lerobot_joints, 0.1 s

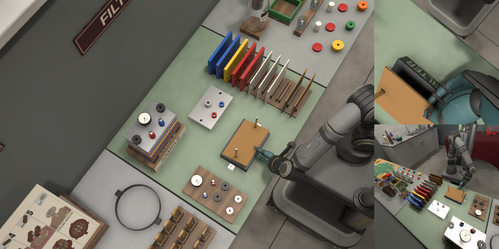R joints -22 13 41 129 -64 54 -64, 359 216 843, 95 -20 -25, -26 -4 -96, 4, tips 14 34 104, 18 51 105, 3 50 106. Torso joints 431. Base. Camera 220 682 2215, 28 -28 -92, -83 -56 -8
{"j1.pos": -21.6, "j2.pos": 13.1, "j3.pos": 40.9, "j4.pos": 128.9, "j5.pos": -64.0, "j6.pos": 53.6, "j7.pos": -63.9, "grip.pos": 5, "thumb_x.pos": 13.9, "thumb_y.pos": 33.6, "thumb_z.pos": 103.7, "index_x.pos": 18.2, "index_y.pos": 50.9, "index_z.pos": 105.0, "middle_x.pos": 3.4, "middle_y.pos": 50.5, "middle_z.pos": 105.7, "t1.pos": 430.7, "forward.pos": 0.0, "left.pos": 0.0, "turn_left.pos": 0.0}

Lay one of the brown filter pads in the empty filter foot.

{"j1.pos": -22.5, "j2.pos": 12.3, "j3.pos": 41.7, "j4.pos": 130.1, "j5.pos": -63.2, "j6.pos": 54.1, "j7.pos": -62.5, "grip.pos": 21, "thumb_x.pos": 13.4, "thumb_y.pos": 25.0, "thumb_z.pos": 103.7, "index_x.pos": 18.2, "index_y.pos": 56.9, "index_z.pos": 105.0, "middle_x.pos": 3.4, "middle_y.pos": 55.9, "middle_z.pos": 104.8, "t1.pos": 430.7, "forward.pos": -0.1, "left.pos": 0.1, "turn_left.pos": 0.0}
